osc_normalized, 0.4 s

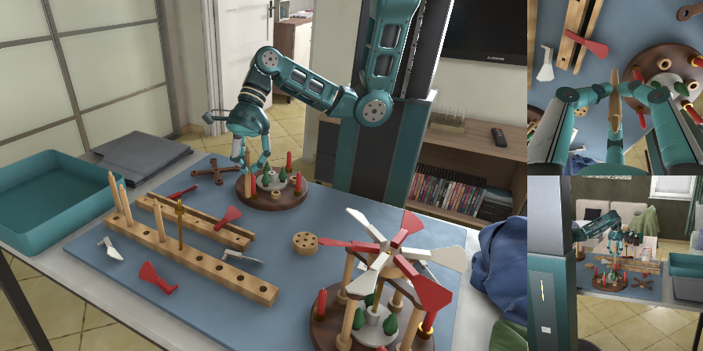R 284 -222 152, 5 1 -100, -100 5 -5, 8, tips 0 -13 151, 10 6 152, -10 6 151. Base. Camera 892 179 566, -74 -43 -52, -51 86 1

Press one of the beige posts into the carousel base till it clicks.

[-0.405, 0.201, -0.062, -0.010, 0.069, -0.316, 1.00, 0.000, 0.000, 0.000, 0.000, 0.000, 0.000, 0.000, 0.000, 0.000, 0.000, 0.000, 0.000]
